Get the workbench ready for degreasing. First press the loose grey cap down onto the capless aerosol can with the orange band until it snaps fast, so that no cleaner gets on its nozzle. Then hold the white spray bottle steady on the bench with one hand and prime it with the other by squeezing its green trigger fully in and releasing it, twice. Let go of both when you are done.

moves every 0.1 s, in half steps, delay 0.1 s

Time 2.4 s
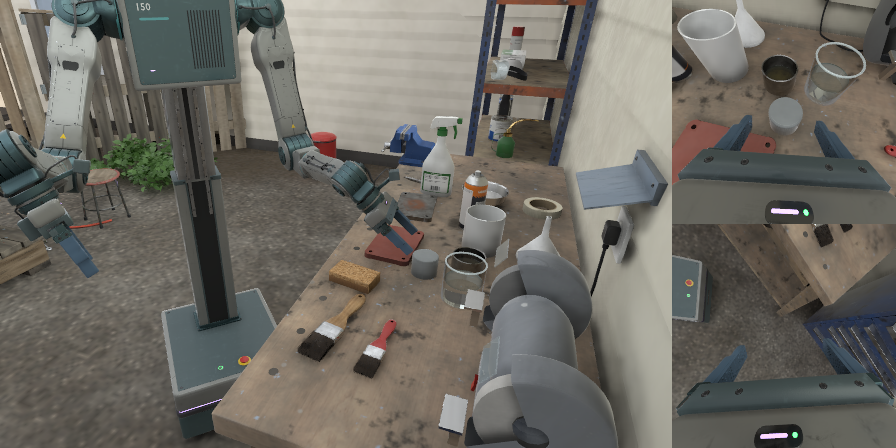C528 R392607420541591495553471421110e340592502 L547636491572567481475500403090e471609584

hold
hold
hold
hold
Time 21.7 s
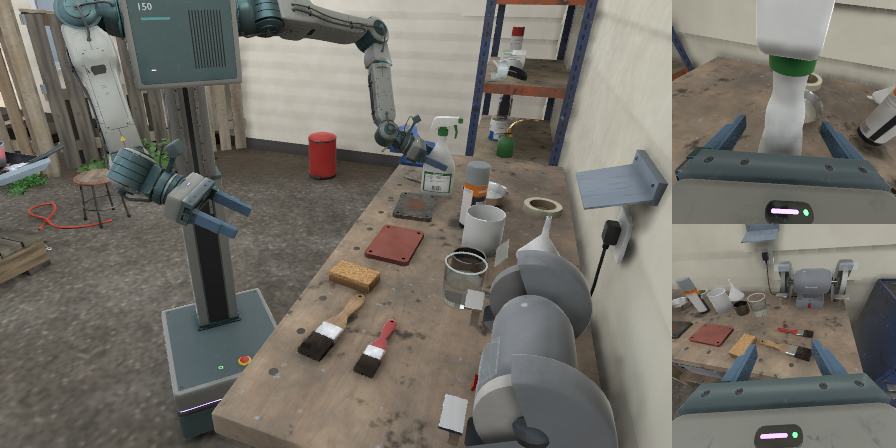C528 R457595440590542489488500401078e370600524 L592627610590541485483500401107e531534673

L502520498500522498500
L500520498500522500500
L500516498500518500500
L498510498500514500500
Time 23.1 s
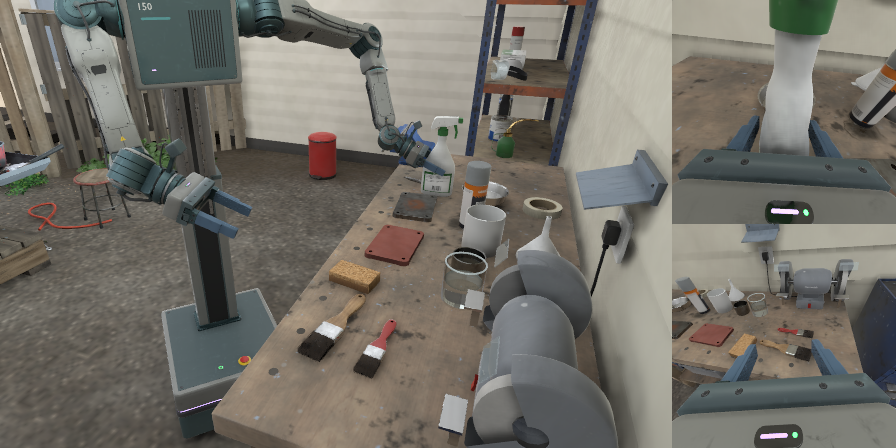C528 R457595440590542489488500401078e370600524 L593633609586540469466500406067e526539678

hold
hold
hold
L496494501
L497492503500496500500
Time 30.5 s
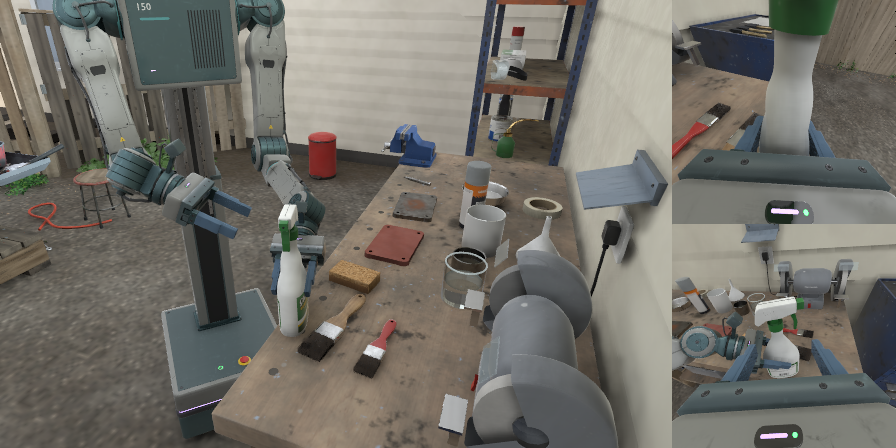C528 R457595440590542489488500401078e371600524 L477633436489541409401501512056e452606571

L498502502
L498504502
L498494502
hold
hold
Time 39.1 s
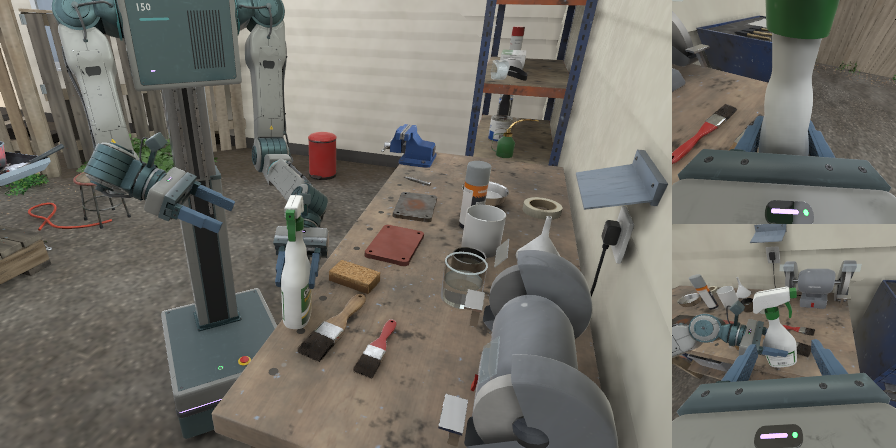C528 R448591440590543495494500400077e365600520 L481628438492541409400500509055e452607573

L594474592498476498500
L602484598500474500500
L602488600500474500500
L598488601500472500500
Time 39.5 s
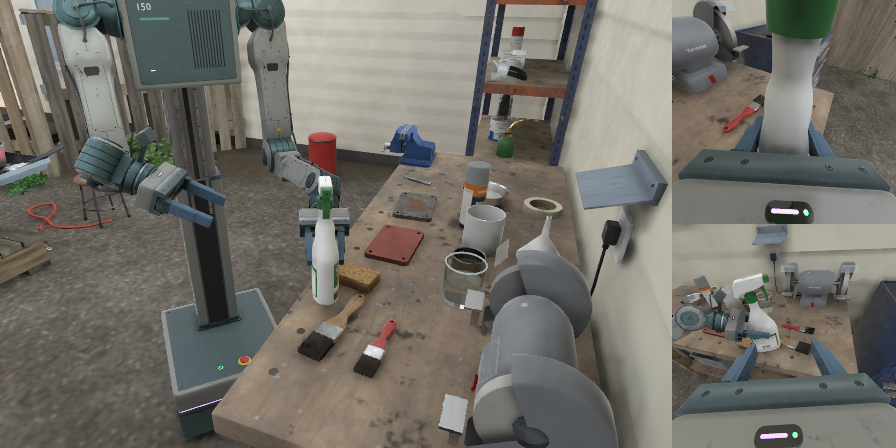C528 R446590440590543495494500400077e362601520 L497625454505541409400500494055e457611585

L595488604498470498500
L590488609498470498500
L588490612498470498500
L587492614500470500500
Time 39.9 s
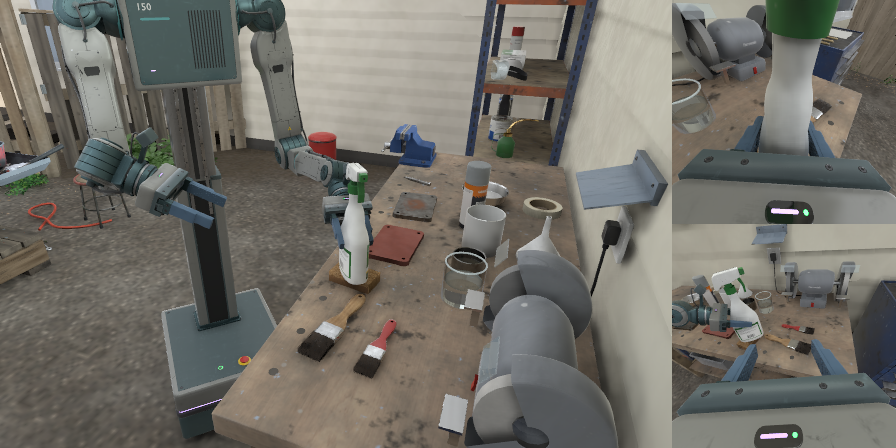C528 R446590440590543495494500400077e362601520 L514624472521541411403500477055e465614601

L587494614500468500500
L585494616500468498500
L581496617500468498500
L580496620500468498500
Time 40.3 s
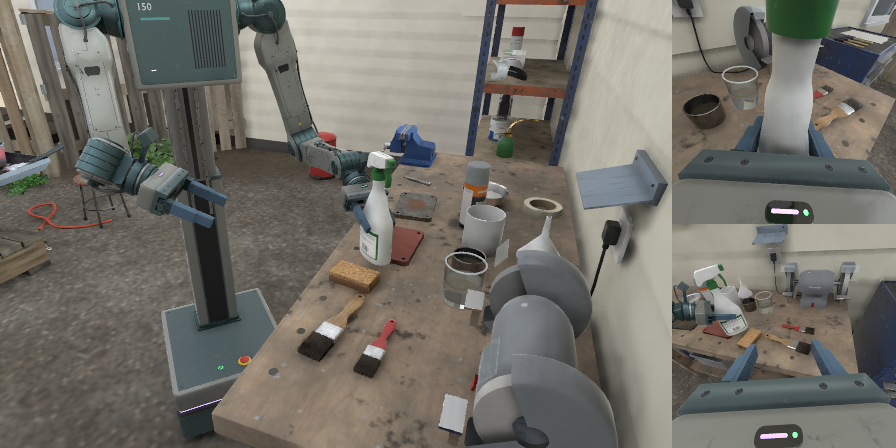C528 R446590440590543495494500400077e362601520 L529625492537541417409500459055e474613619

L578494620500468498500
L576494621500468498500
L574496623500468498500
L574498623500468498500
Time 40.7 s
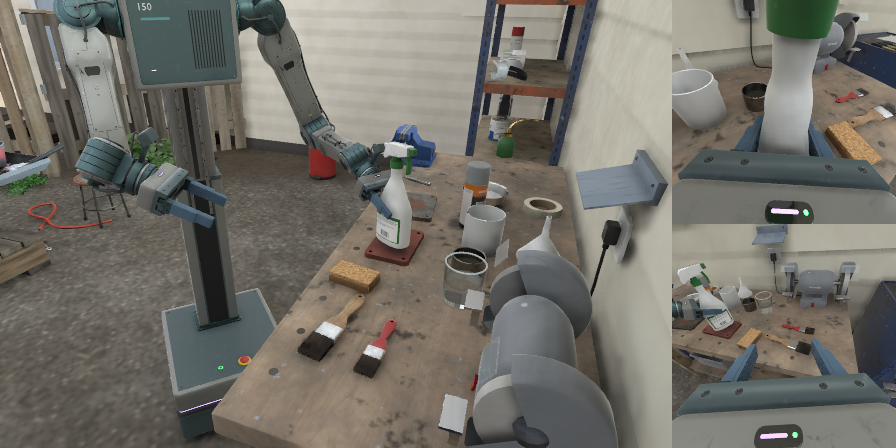C528 R446590440590543495494500400077e362601520 L543625512552541425418500443055e483608637

L573498625500468498500
L573498625500468498500
L571498626500468498500
L569498626502470498500
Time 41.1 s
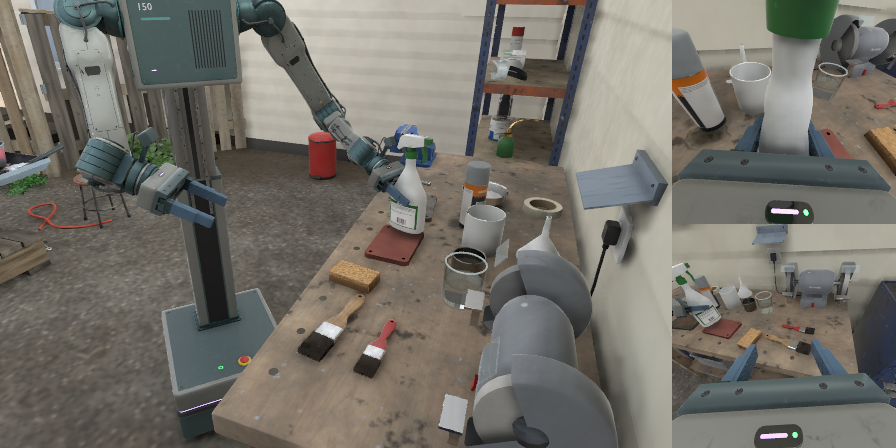C528 R446590440590543495494500400077e362601520 L556626534565541436430499428055e493598654

R494496501 L567496627502470498500
L565496629502470498500
L563496629500470498500
L562498632500472498500
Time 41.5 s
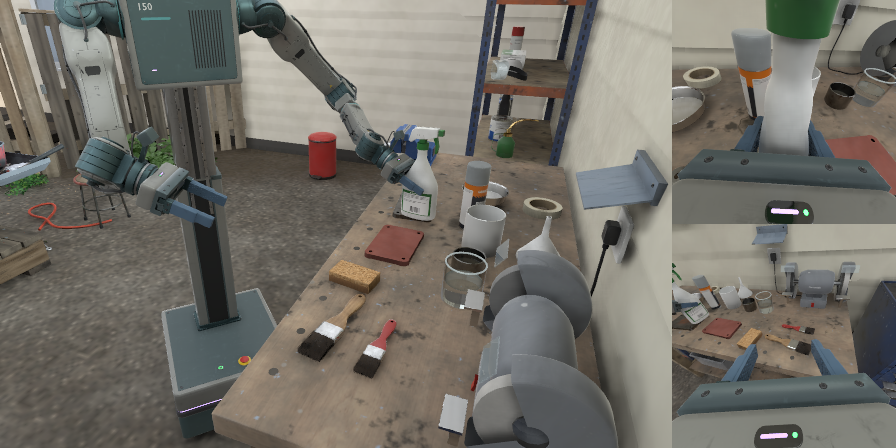C528 R446590440590543495494500400077e362601520 L568627556576541449444500417055e504583668

L560498632502472500500
L558498635502474500500
L556498633502474500500
L554498635502476498500
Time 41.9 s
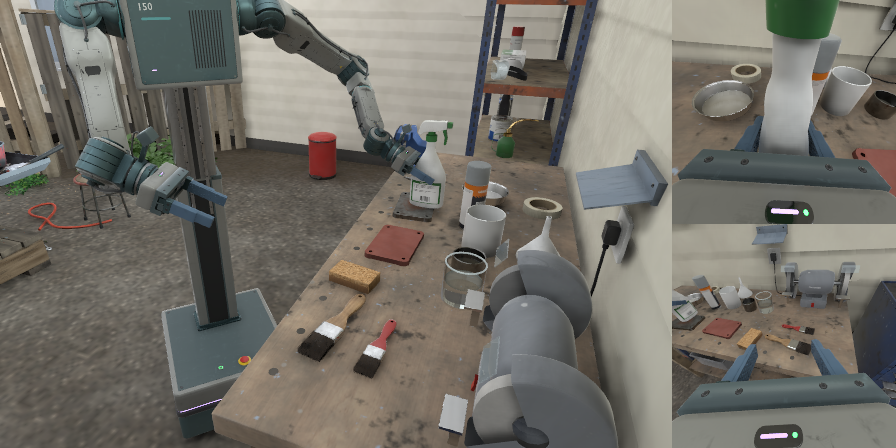C528 R446589440590543495494500400077e362601520 L579628578582541461458499409055e515563676

L552498634502476498500
L551498630502478498500
L544502615502484498500
L533512583502498498500
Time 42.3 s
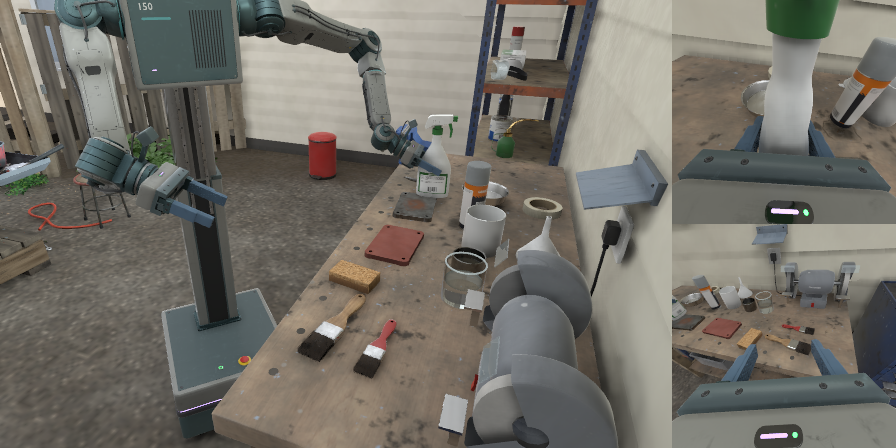C528 R446589441590543495494500400077e362601520 L588629600587541472470499405055e525543677

L520522553502508498500
L508522527500514498500
L499514513500514500500
L495506507
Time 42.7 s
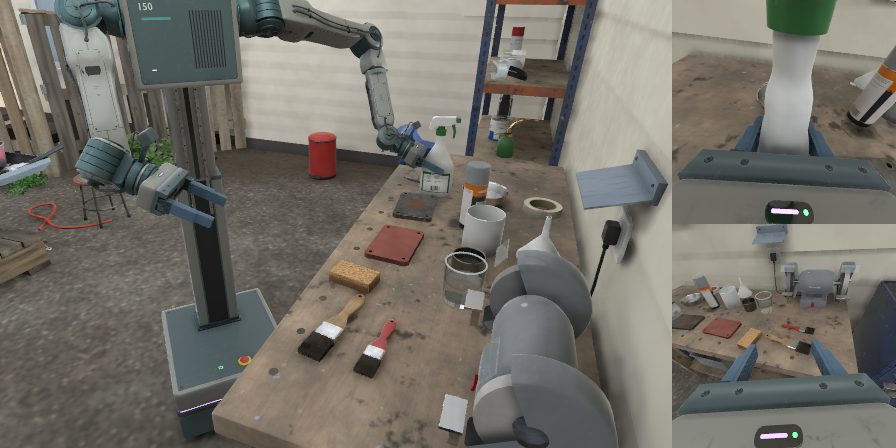C528 R446589441590543495494500400077e362601520 L592633608586540468466499406056e526539678

hold
L499506506
hold
hold
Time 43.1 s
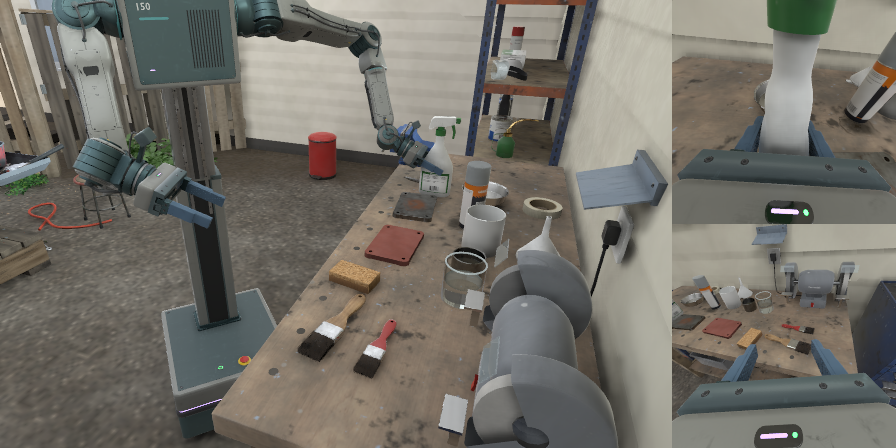C528 R445590440590542495494500400077e362601520 L591633608585540466463500407055e526538678

L500506508
hold
R500496502
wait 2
R503496503 L500496502500500500500
hold
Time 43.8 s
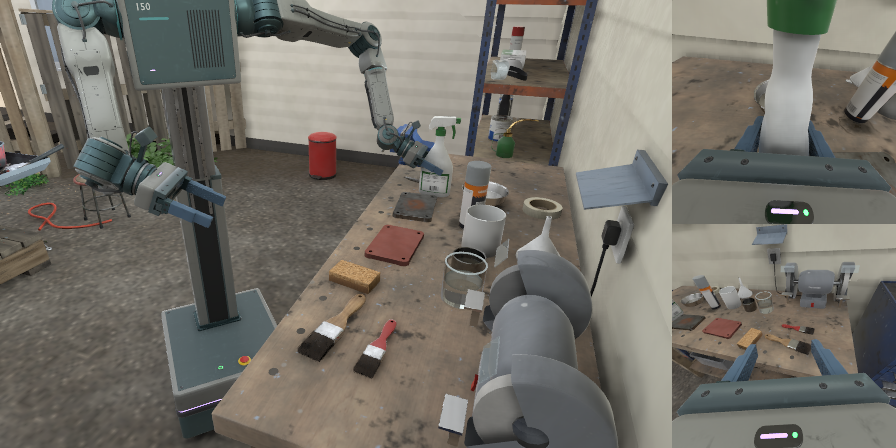C528 R445589440590542495494500400077e362601520 L591633608585540466463500407055e526538678

R500496502
L498496502
hold
L496492501
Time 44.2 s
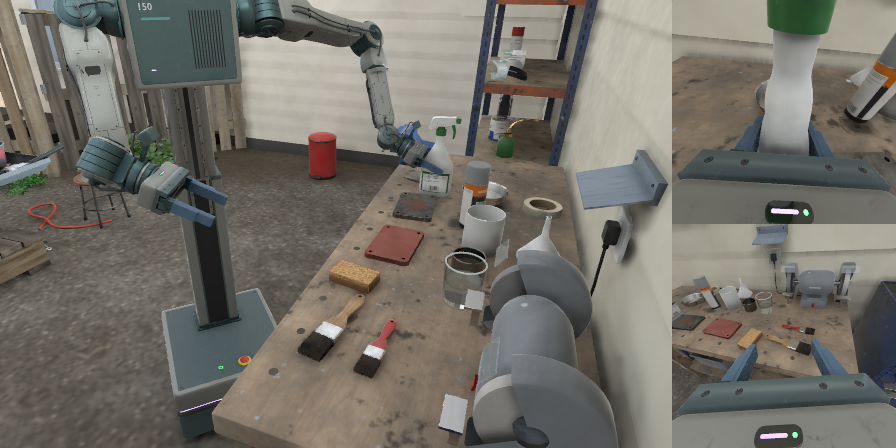C528 R446589441590543495494500400077e362601520 L592633608585541466463500407055e526537678

hold
hold
hold
hold
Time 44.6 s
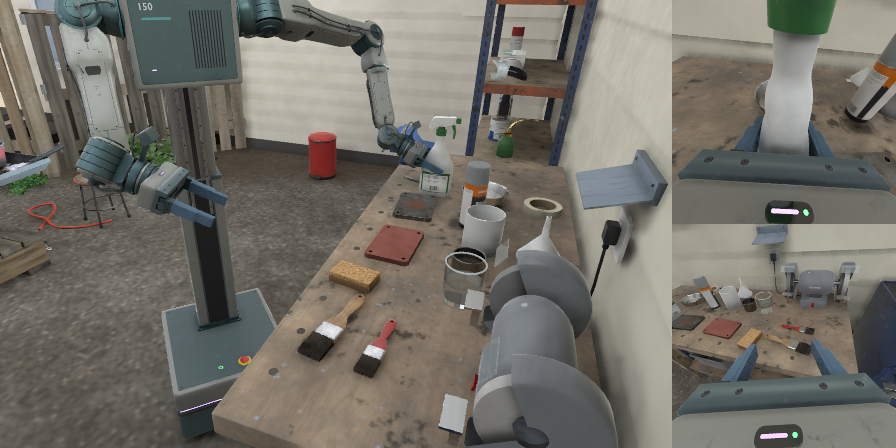C528 R446589441590543495494500400077e362601520 L592633608585541466463500407055e527537677

hold
L496496501500500500540
L496496501500500500540
L496496501500500500540
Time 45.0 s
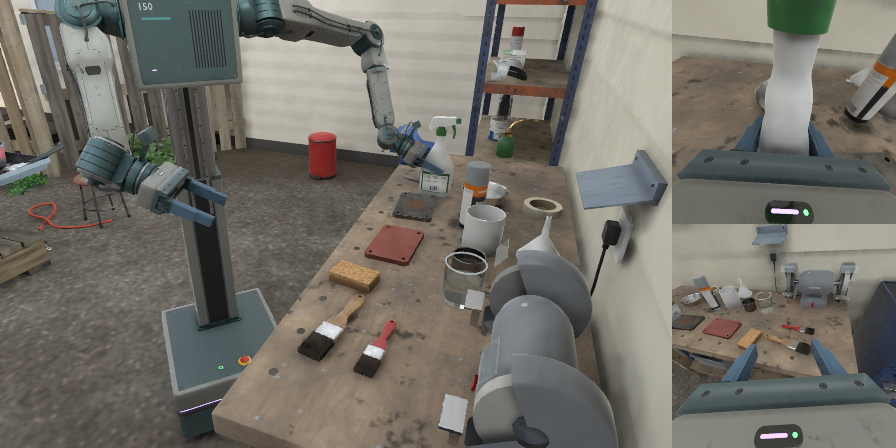C528 R446589441590543495494500400077e362601520 L592633608585541466463500407055e527537677

L496496501500500500540
L497496503500500500528
hold
hold
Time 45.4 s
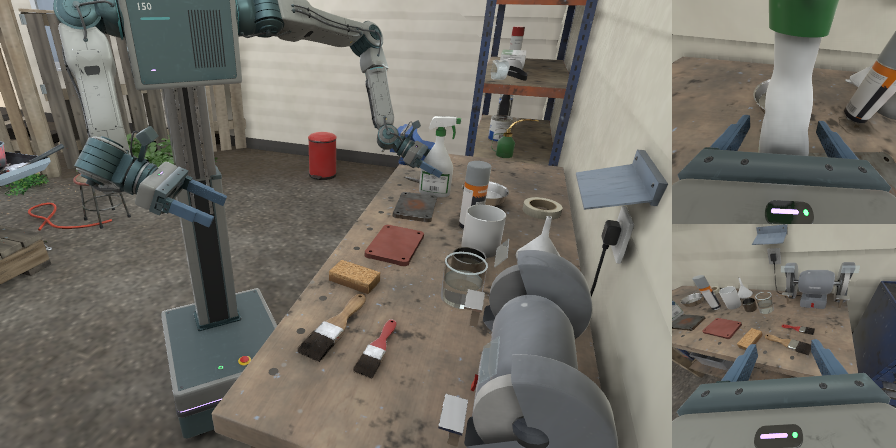C528 R446589441590543495494500400077e362601520 L591633608585541466463500407095e526537678

L498496500
L495498503500498500500
L488500509500492500500
L476498513500486500500
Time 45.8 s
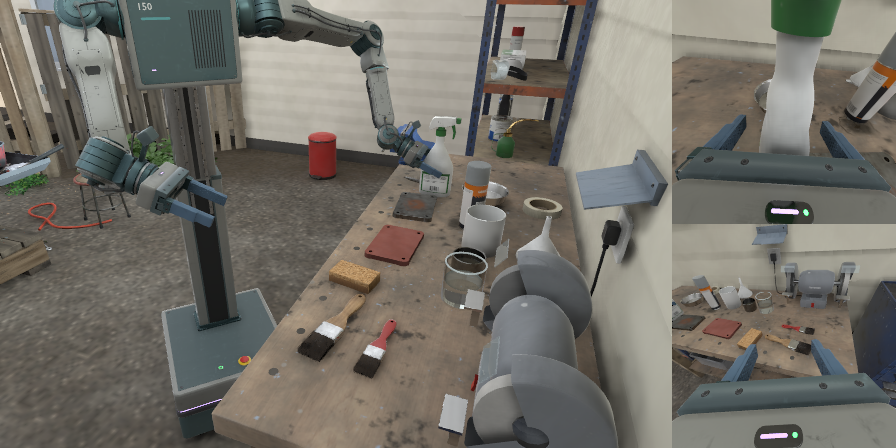C528 R446589441590543495494500400077e362601520 L591633608585541467463500407107e526538678

L465488516498478500500
L448476516500470500500
L427464512500464500500
L409456506500462500500
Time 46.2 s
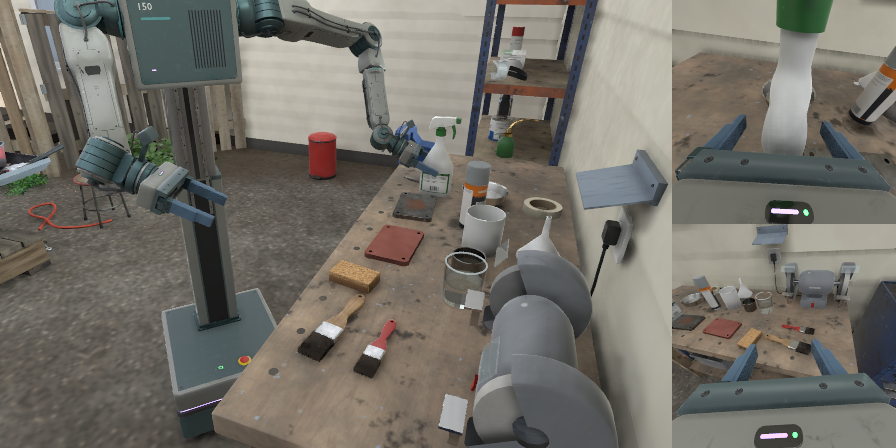C528 R446589441590543495494500400077e362601520 L586632610588541476474500403107e526538679

L396452500500464500500
L394450495500466500500
L400452491500470500500
L412458491500476500500
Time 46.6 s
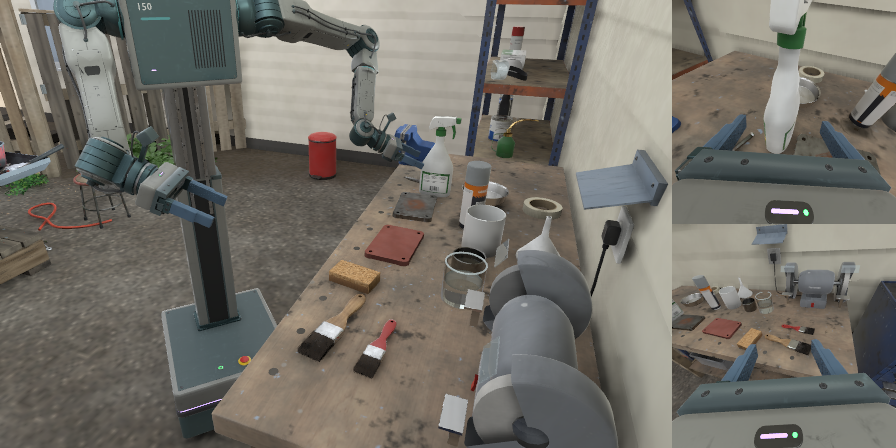C528 R446589440590543495494500400077e362601520 L570624610591541496496500400107e522542681

L431466493500482500500
L454476494500488500500
L475486497
hold
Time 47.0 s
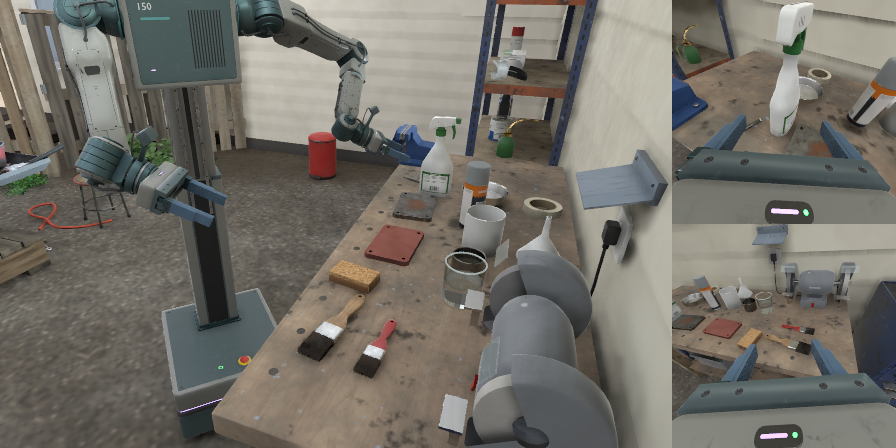C528 R446589441590543495494500400077e362601520 L557618609591542508509500400107e514553684

hold
hold
hold
hold
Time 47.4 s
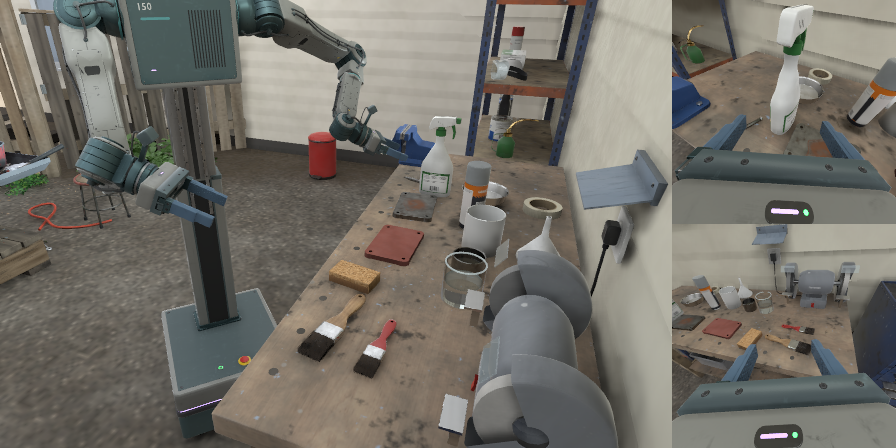C528 R446589440590543495494500400077e362601520 L556618609591542509509500400107e513554684

hold
hold
hold
hold
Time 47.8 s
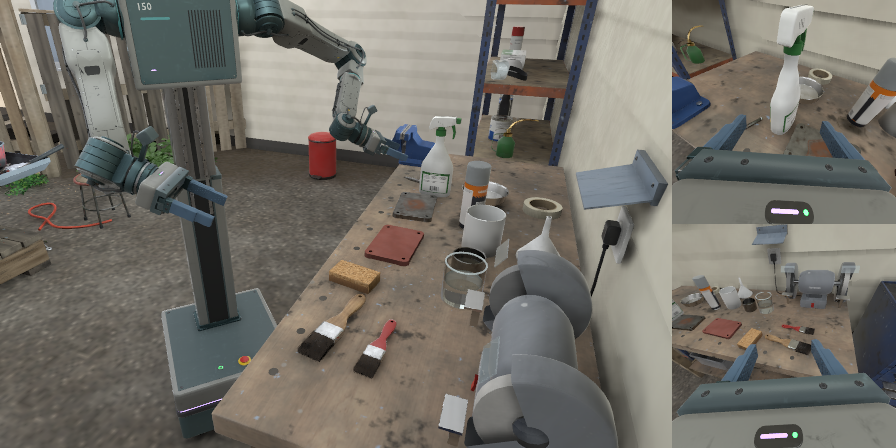C528 R446589441590543495494500400077e362601520 L556618609591542508509500400107e513554685

hold
hold
hold
hold
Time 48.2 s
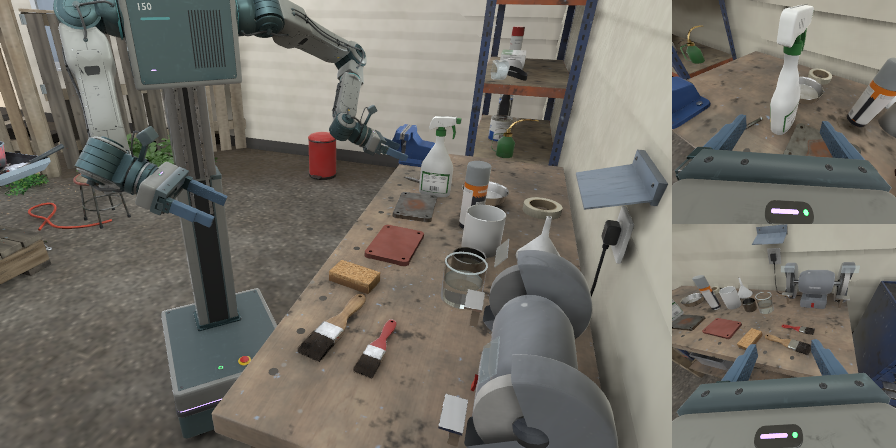C528 R446589441590543495494500400077e362601520 L556618609591542508509500400107e513554685

done
